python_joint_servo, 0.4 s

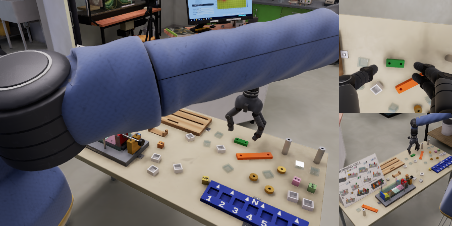R joints 102 53 -125 83 -66 9 -137, 809 -555 69, 0 -2 -100, -23 -97 2, 87, tips 0 -55 177, 15 54 178, -15 54 178. Torso joints 789. Base. Camera -160 -498 727, 81 24 -53, 29 -96 2
arm.servo_j([1.781, 0.926, -2.184, 1.450, -1.153, 0.159, -2.389])
arm.gripper.move(0.087)
arm.move_thumb(0.000, -0.055, 0.177)
arm.move_index(0.015, 0.054, 0.178)
arm.move_middle(-0.015, 0.054, 0.178)
torso.move(0.789)
base.move(0.000, 0.000, 0.000)

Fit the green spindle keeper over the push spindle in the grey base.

arm.servo_j([1.737, 0.916, -2.182, 1.426, -1.120, 0.150, -2.386])
arm.gripper.move(0.059)
arm.move_thumb(0.000, -0.040, 0.177)
arm.move_index(0.015, 0.039, 0.178)
arm.move_middle(-0.015, 0.038, 0.178)
